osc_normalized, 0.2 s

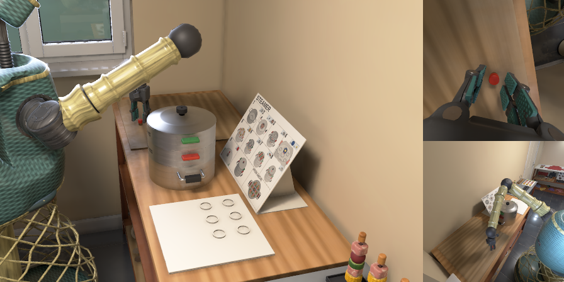R 619 12 50, 0 0 -100, -41 91 1, 42. Base. Camera -609 -1531 927, 66 60 -45, 68 -73 3

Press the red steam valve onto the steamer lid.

[0.000, -0.002, -0.041, 0.000, 0.000, 0.000, 0.26, 0.000, 0.000, 0.000]
